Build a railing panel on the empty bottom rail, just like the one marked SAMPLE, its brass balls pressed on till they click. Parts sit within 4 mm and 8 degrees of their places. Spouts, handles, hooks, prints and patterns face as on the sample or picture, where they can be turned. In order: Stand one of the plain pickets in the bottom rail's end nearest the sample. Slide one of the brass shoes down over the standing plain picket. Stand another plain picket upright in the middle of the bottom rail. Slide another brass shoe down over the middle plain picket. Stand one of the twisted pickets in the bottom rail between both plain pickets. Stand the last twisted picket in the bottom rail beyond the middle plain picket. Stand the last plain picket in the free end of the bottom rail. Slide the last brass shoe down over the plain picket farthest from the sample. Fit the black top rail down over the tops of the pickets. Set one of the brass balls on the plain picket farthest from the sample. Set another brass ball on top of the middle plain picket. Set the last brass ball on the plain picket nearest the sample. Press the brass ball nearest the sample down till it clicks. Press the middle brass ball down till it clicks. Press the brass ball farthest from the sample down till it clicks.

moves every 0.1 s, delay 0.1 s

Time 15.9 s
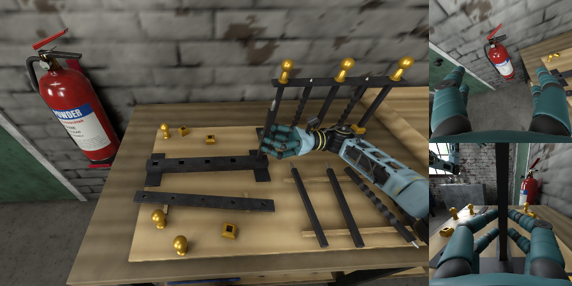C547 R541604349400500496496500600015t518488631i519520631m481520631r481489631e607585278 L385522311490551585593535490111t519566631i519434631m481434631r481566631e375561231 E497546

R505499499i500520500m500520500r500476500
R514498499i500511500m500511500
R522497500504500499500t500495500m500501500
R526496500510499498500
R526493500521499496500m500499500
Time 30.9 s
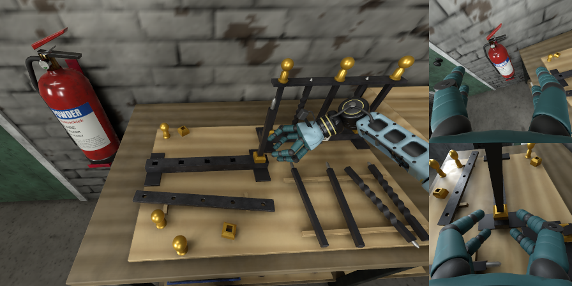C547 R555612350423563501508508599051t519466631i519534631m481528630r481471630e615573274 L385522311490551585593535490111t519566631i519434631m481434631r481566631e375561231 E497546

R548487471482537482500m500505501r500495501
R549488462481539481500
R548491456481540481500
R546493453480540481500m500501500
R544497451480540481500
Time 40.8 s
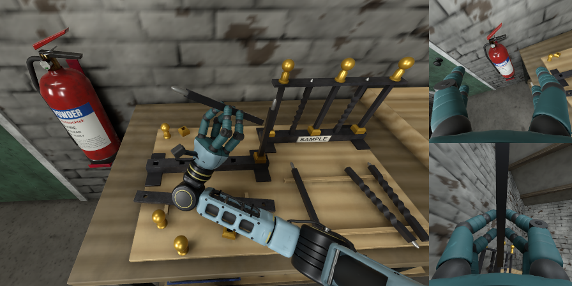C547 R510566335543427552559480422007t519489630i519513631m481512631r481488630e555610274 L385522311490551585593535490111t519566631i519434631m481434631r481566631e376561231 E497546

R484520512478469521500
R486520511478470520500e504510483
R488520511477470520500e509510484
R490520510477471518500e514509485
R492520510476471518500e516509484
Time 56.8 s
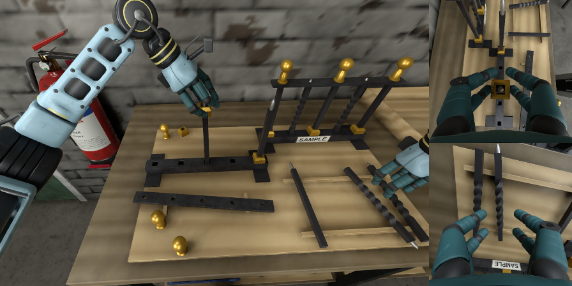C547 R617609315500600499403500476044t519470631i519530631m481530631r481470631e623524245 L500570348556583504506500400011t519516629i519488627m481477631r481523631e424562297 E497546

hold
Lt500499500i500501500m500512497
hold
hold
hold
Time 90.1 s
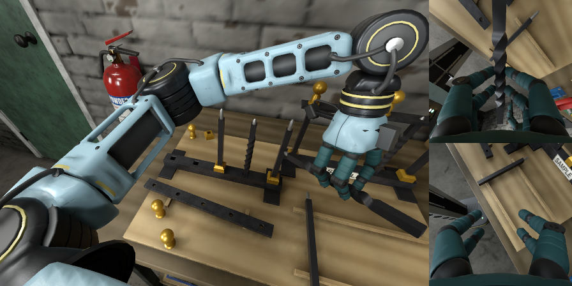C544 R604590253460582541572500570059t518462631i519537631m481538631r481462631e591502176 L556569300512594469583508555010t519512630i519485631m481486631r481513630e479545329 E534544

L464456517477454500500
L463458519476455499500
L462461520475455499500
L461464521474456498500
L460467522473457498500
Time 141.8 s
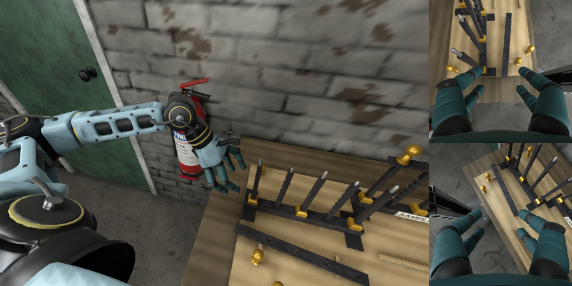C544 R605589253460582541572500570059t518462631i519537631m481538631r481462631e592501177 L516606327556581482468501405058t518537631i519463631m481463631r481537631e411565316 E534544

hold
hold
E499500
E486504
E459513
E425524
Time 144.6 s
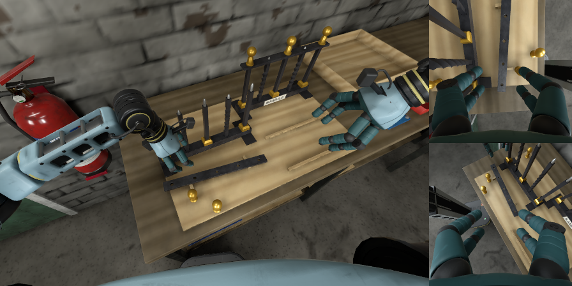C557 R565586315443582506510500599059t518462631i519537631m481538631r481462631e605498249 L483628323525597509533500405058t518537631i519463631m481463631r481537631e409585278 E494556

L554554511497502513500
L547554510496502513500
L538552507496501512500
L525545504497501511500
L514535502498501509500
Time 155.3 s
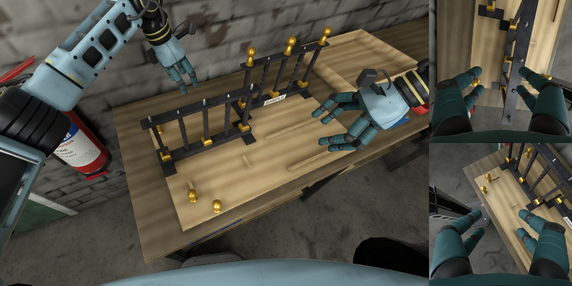C557 R565586315443582506510500599059t518462631i519537631m481538631r481462631e605498248 L476594368529595513556494418059t518537631i519462631m481462631r481537631e424563294 E494556

L449556520509488491500
L454562517509489492500
L458566515509489493500
L462569513509489494500
L466571512509488495500
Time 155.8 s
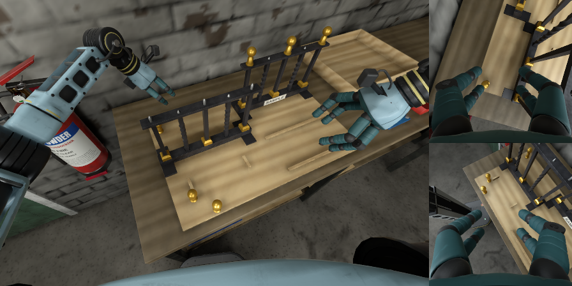C557 R565586315443582506510500599059t518462631i519537631m481538631r481462631e605498248 L456617377538588528568494427059t518537632i519462631m481462631r481537631e414576286 E494556

L471569509510488496500
L478564507510488496500
L486553503510490497500
L492540501509492498500
L496524499506494499500
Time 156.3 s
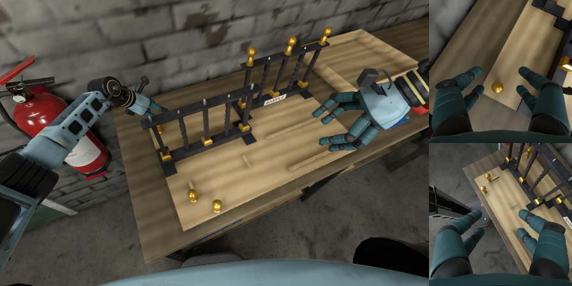C557 R565586315443582506510500599059t518462631i519537631m481538631r481462631e605498248 L446643381537581545579498438059t518537632i519462631m481462631r481537631e414586280 E494556

hold
hold
hold
L501500498
hold
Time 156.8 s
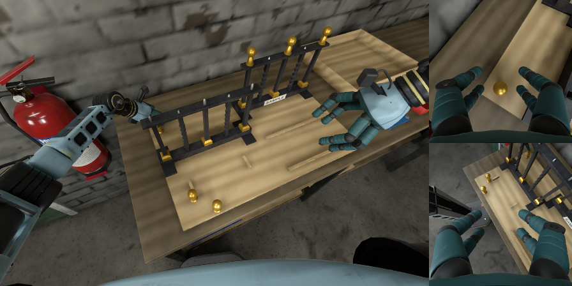C557 R565586315443582506510500599059t518462631i519537631m481538631r481462631e605498248 L445647381536579550581500442059t518537632i519462631m481462631r481537631e414588279 E494556

L501504499t500488499i500512500m500512500r500488500
L501512500
L501519500t500488500i500512500m500512500r500488500
L500522500t500495500i500511500m500511500r500490500
L501518499t500495500i500505500m500505500r500495500
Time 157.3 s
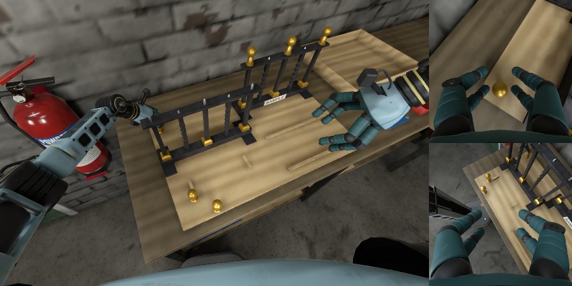C557 R565586315443582506510500599059t518462631i519537631m481538631r481462631e605498248 L446653382536579550581500441033t518524631i519475631m481475631r481525631e417589281 E494556

L500511499501501501500t500496500i500505500m500505500r500495500
L500505498t500497499i500503499m500504499r500496499
Lt500495498i500508497m500509497r500491497
L499500498500500500500t500493498i500512496m500513496r500487496
Lt500493498i500511496m500514495r500486495
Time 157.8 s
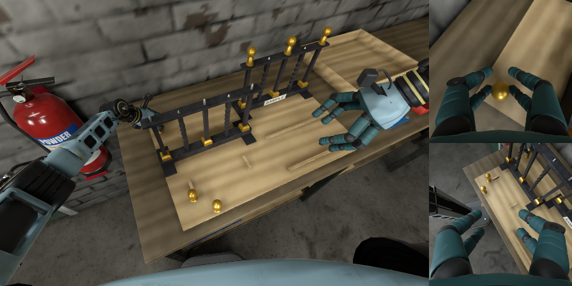C557 R565586315443582506510500599059t518462631i519537631m481538631r481462631e605498248 L446656382536579550581501441018t518518629i519484629m481479631r481521631e419589281 E494556

hold
Lt500505502i500493503m500501500r500499500
Lm500501501r500499501
Li500491504
Lm500503501
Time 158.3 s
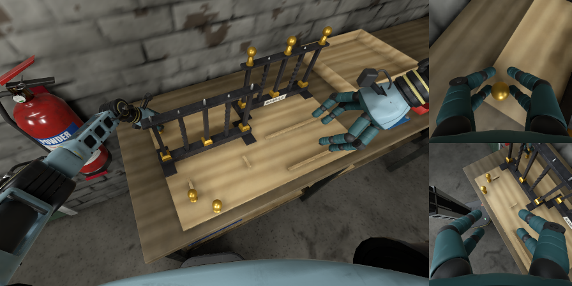C557 R565586315443582506510500599059t518462631i519537631m481538631r481462631e605498248 L446656382536579550581500441019t518519631i519483630m481478631r481522631e419589281 E494556

Lm500504500r500497500
Lr500496499
Lm500504499
L501499499
L501499500r500495499
L501499500m500505498
hold
Lr500494499
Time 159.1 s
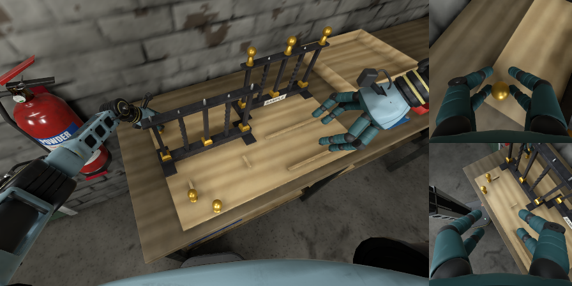C557 R565586315443582506510500599059t518462631i519537631m481538631r481462631e605498248 L446656382536579550581500441023t518520631i519480631m481479632r481522632e420589281 E494556

hold
Lm500506498r500494498
L500498498
L500491498r500494498
L500481498500499500500m500507498
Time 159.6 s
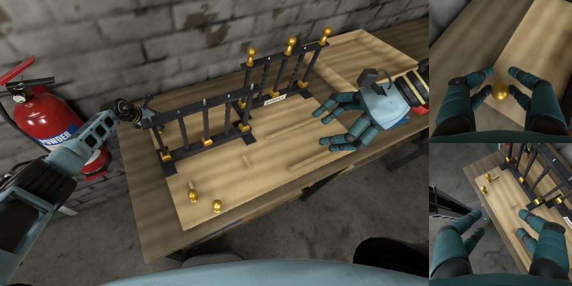C557 R565586315443582506510500599059t518462631i519537631m481538631r481462631e605498248 L446656382536579550581500441023t518520631i519480631m481478631r481521631e420589281 E494556

L500467497500497500500e483497493
L501456494500494500500r500493498
L503442488500492500500m500508498
L505431484500491500500
L506424479500491500500
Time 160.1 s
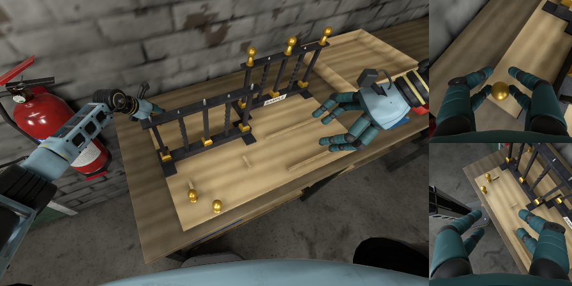C557 R565586315443582506510500599059t518462631i519537631m481538631r481462631e605498248 L447637379532579552585501448023t518520631i519480631m481479631r481521631e409586277 E494556

L507421476500491500500m500508498r500492498
L508422473500491500500m500509497r500492497
L510422471500491499500
L511424467500491499500e486483498
L512425464500490500500r500491497
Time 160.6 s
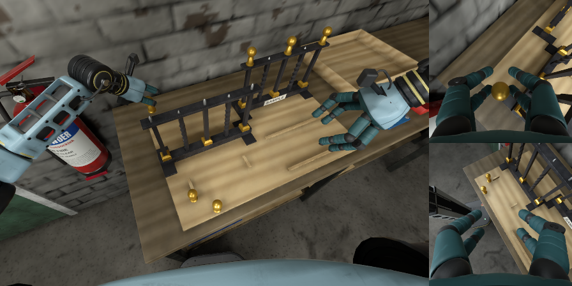C557 R565586315443582506510500599059t518462631i519537631m481538631r481462631e605498248 L450606369525579557591501459023t518520631i519480631m481479631r481521631e399579273 E494556

L513428459499489500500
L514434455499487500500
L516451451499485500500m500509497
L516472451500482500500r500490497
L513495462500484500500
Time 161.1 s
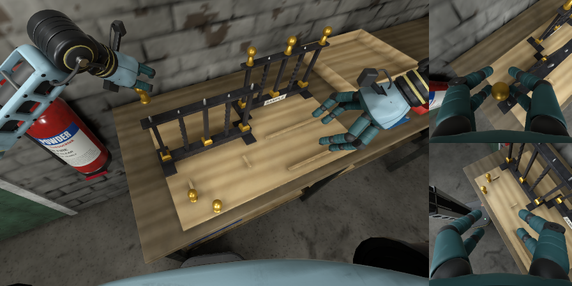C557 R565586315443582506510500599059t518462631i519537631m481538631r481462631e605498248 L456583352513579560597501477023t518520631i519480631m481479631r481521631e396573274 E494556

L508511476500487500500m500510498
L504514488499492500500
L501510495r500489497
hold
hold
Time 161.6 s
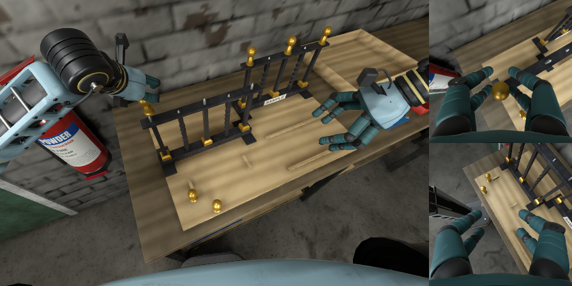C557 R565586315443582506510500599059t518462631i519537631m481538631r481462631e605498248 L458586346506579561599501489023t518520631i519480631m481479632r481521631e396574274 E494556

Lm500511497r500489497
hold
L499500497m500511496
L497503496500500499500r500488497
L496506496
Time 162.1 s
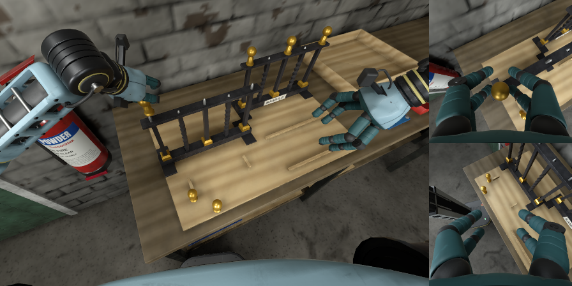C557 R565586315443582506510500599059t518462631i519537631m481538631r481462631e605498248 L458586346506579561599501489023t518520631i519480631m481479632r481521631e396574274 E494556

L496507496m500511496
L497507497
L499507497m500512496
L500505498r500487496
L500503498
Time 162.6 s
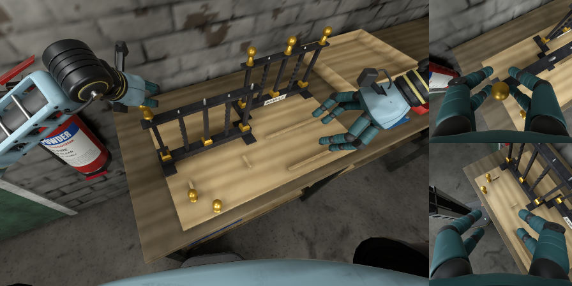C557 R565586315443582506510500599059t518462631i519537631m481538631r481462631e605498248 L457590345507579561599500489023t518520631i519480631m481479631r481521632e395576271 E494556

hold
hold
hold
hold
Lm500513496r500486496
L499501499
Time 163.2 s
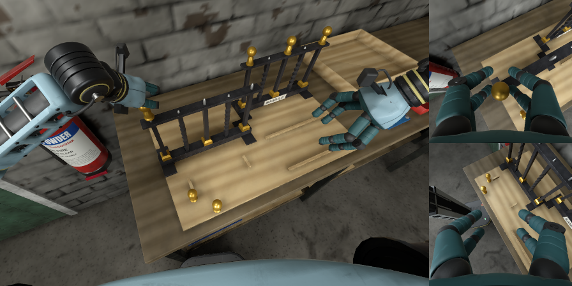C557 R565586315443582506510500599059t518462631i519537631m481538631r481462631e605498248 L457590345507579561599500489023t518520631i519480631m481479631r481521631e395576271 E494556

L499504499r500486495
L499507499
L500508498
L500507498r500486495
L500505498
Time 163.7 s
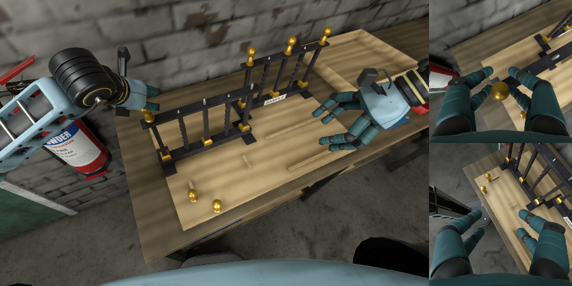C557 R565586315443582506510500599059t518462631i519537631m481538631r481462631e605498248 L457593345507579561599500489023t518520631i519480631m481479631r481521631e395576271 E494556

hold
Lm500514495
Lr500486495
hold
hold
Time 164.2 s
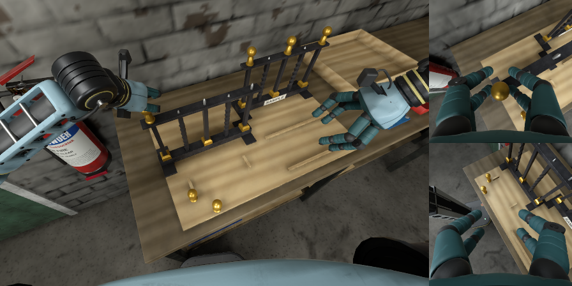C557 R565586315443582506510500599059t518462631i519537631m481538631r481462631e605498249 L457594345507579561599500489023t518520631i519480631m481479631r481520631e394577270 E494556

Lm500514495
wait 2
Lr500485495
Lm500515495
hold
L498500499
hold
Lt500505500i500495500m500510496r500490495
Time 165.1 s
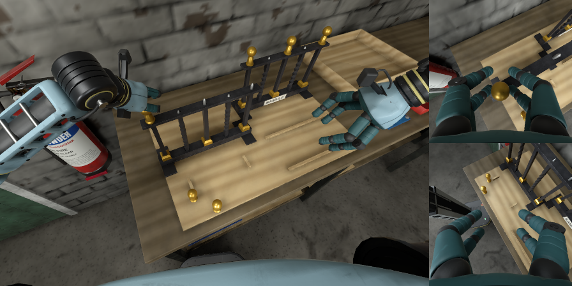C557 R565586315443582506510500599059t518462631i519537631m481538631r481462631e605498249 L457594345507579561599500489023t518520631i519480631m481479631r481521631e394577270 E494556

L499500498t500517500i500483500m500496498r500503498
Li500483500m500492498r500507498
Lt500512500m500490499r500509499
Lm500488501r500511500
L500500499m500490501r500511501
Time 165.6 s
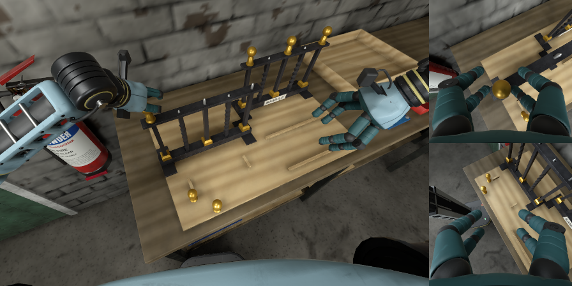C557 R565586315443582506510500599059t518462631i519537631m481538631r481462631e605498249 L457594345507579561599500489056t518537631i519464631m481470630r481529629e394577270 E494556

L500499499m500492502
L500490499m500495501r500505501
L500479498r500503501
L501467496498507501500
L504461492496516503500
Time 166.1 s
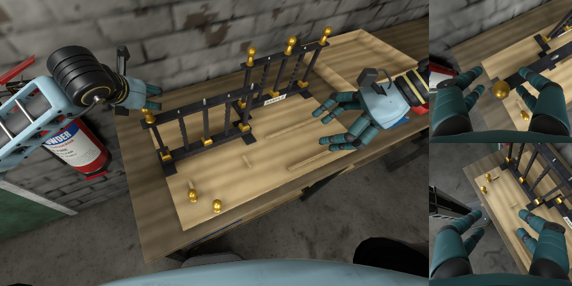C557 R565586315443582506510500599059t518462631i519537631m481538631r481462631e605498249 L457589345507579561599500488058t518537631i519463631m481463631r481537631e395575272 E494556

L513465478494527504500
L523475463492536504500e498490503
L531497452493538503500e498502496
L535520448494537502500
L535541450496531500500
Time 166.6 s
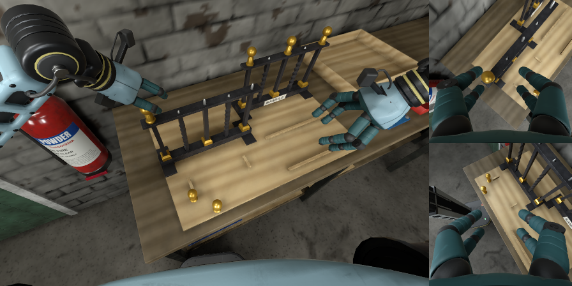C557 R565586315443582506510500599059t518462631i519537631m481538631r481462631e605498249 L466582331527585546584502447058t518537631i519463631m481463631r481538631e394572272 E494556

L533554454497527499500
L530562459498523498500
L527567463498520497500
L524571468499518497500
L521573471500517497500
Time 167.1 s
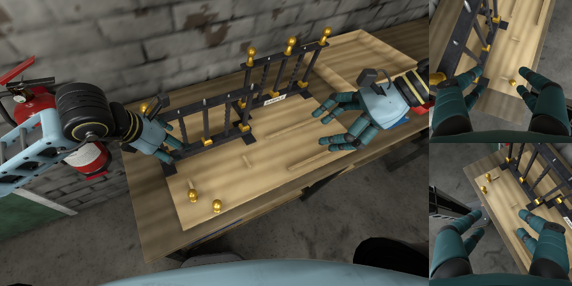C557 R565586315443582506510500599059t518462631i519537631m481538631r481462631e605498249 L479607315541585532563499422058t518537631i519463631m481463631r481538631e392582262 E494556

L519575474501517496500
L517575478503516496500
L514573482503514496500
L511568485503512497500
L507556490502508498500
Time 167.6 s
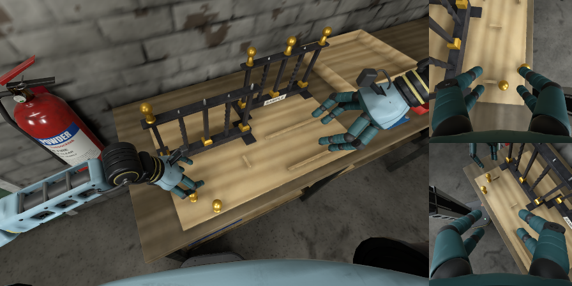C557 R565586316443582506510500599059t518462631i519537631m481538631r481462631e605498249 L486637307551582524544499410058t518537631i519463631m481463631r481538631e393591253 E494556

L504542493
L501525496
L500513497
hold
hold
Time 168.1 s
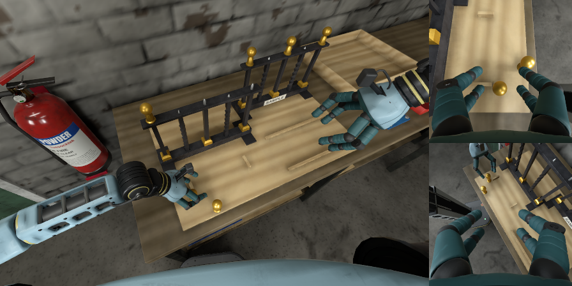C557 R565586316443582506510500599059t518462631i519537631m481538631r481462631e605498249 L487648305553581523541499409058t518537631i519463631m481463631r481538631e394594251 E494556

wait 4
L500499500
hold
hold
hold
L500508499501500500500t500495500i500505500m500505500r500495500
L500516499t500488500i500512500m500512500r500488500
L500521499t500488500i500512500r500488500
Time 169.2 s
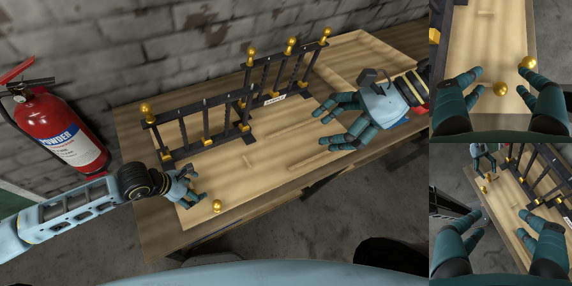C557 R565586316443582506510500599059t518462631i519537631m481538631r481462631e605498249 L487650306553581524541500409050t518533631i519467631m481466631r481534631e395594251 E494556

L499520499501500499500t500488500i500512500m500512500r500488500
L500514498t500498499i500503499m500503499r500497499
Lt500494499i500509498m500509498r500492498
L500502499t500499500i500502500m500502500r500498500
Lt500495500i500507499m500507499r500493499
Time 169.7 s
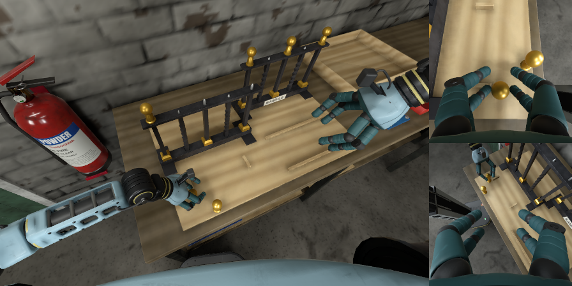C557 R565586316443582506510500599059t518462631i519537631m481538631r481462631e605498249 L488656306554581524541500409026t518522631i519479630m481477631r481523630e396596250 E494556

Lt500493498i500510497m500512497r500489497
Lt500491497i500513496m500515495r500486496
hold
Lt500498499i500504498m500512496r500488496
Lt500506503i500490504m500501501r500498501
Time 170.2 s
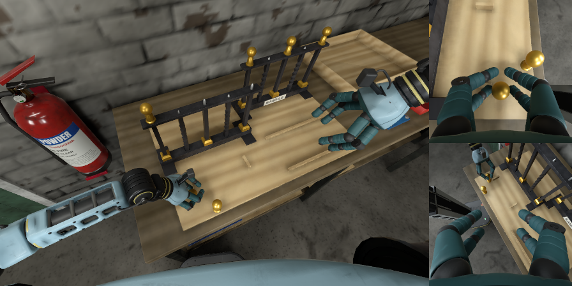C557 R565586316443582506510500599059t518462631i519537631m481538631r481462631e605498249 L488656306554581524541500409006t518513628i519491627m481479630r481522630e396596250 E494556

Lt500507503i500489504m500502501r500497501
hold
Lr500496500
L500496499m500504499r500495499
L500488499m500505499
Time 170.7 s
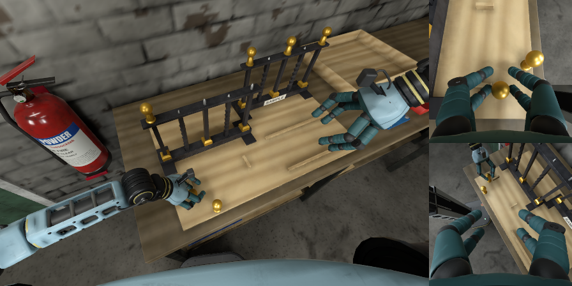C557 R565586316443582506510500599059t518462631i519537631m481538631r481462631e605498249 L488655306554581524541500409023t518520631i519480631m481477632r481522632e396596250 E494556

L500478500500499500500
L500467503500496500500m500506498r500494498
L501456510500493500500
L503446519500491500500m500507498r500493498
L505439528500490500500
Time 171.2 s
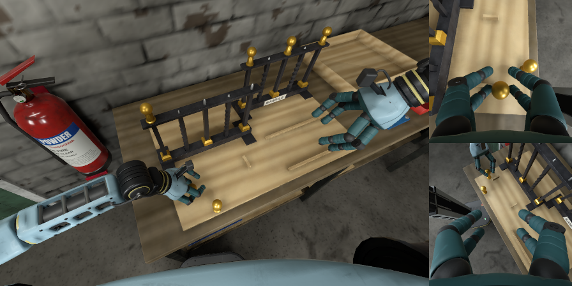C557 R565586316443582506510500599059t518462631i519537631m481538631r481462631e605498249 L488644308552581527545500411023t518520631i519480631m481478632r481522632e395594251 E494556

L507436535500490500500m500508498r500493498
L508436540500490500500r500492498
L508437542500491500500
L508438544501491500500m500509497
L508439545501491500500r500491497
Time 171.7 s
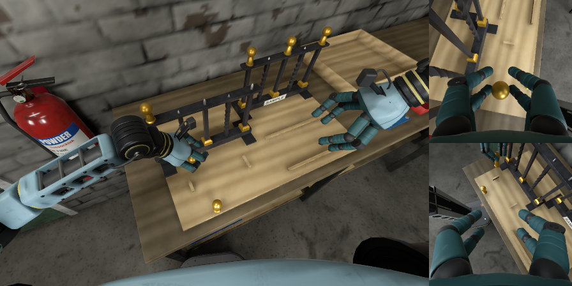C557 R565586315443582506510500599059t518462631i519537631m481538631r481462631e605498249 L491617325548581534558500419023t518520631i519480631m481478632r481522632e401590267 E494556

L508440546501491500500
L509441548500491500500m500509497
L509443549501490500500m500510497r500490497e534475540
L509445551501489500500
L509451549501489500500
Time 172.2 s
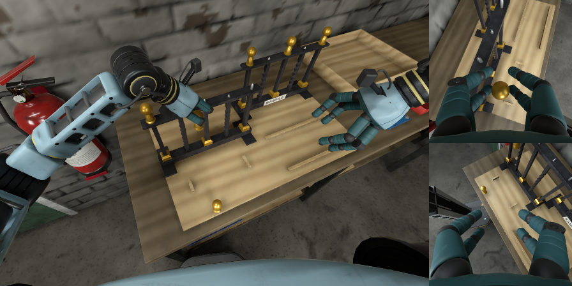C557 R565586315443582506510500599059t518462631i519537631m481538631r481462631e605498248 L494595344543581539567500426023t518520631i519480631m481478631r481522631e411582281 E494556

L508460547501488500500m500511497r500489497
L507475539501488500500
L504494528501488500500
L502505516501490500500m500512496r500488496
L500508507
